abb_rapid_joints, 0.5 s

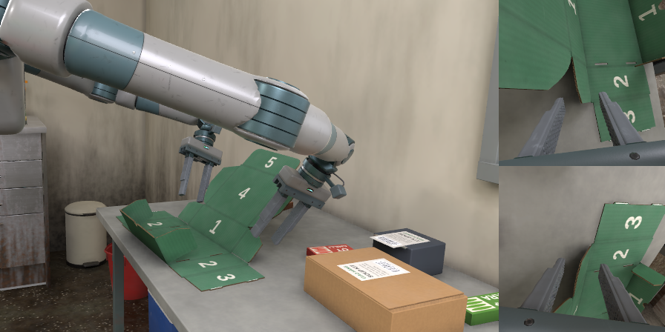R joints 69 34 -85 66 -72 84 -56, 618 -196 67, -37 39 -84, -91 2 41, 54. L joints 71 31 -88 60 110 -87 -63, 632 208 67, -40 -36 -84, -91 4 41, 54. Torso joints 792. Base. Camera -39 -1078 434, 55 81 -19, 83 -56 4
T_ROB_R: MoveAbsJ [68.7,33.7,-85.0,66.5,-71.6,83.9,-56.0], vmax, fine, tool0;
T_ROB_R: g_MoveTo 53.7;
T_ROB_L: MoveAbsJ [70.7,31.1,-87.8,59.6,110.2,-86.7,-63.5], vmax, fine, tool0;
T_ROB_L: g_MoveTo 53.9;
Set_torso [791.8];
Set_base [0.0,0.0,0.0];

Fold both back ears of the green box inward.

T_ROB_R: MoveAbsJ [66.6,33.2,-85.5,67.7,-71.1,83.5,-54.7], vmax, fine, tool0;
T_ROB_R: g_MoveTo 0.0;
T_ROB_L: MoveAbsJ [68.3,31.2,-87.7,61.4,110.3,-86.6,-61.9], vmax, fine, tool0;
T_ROB_L: g_MoveTo 0.0;
Set_base [0.1,0.0,0.0];
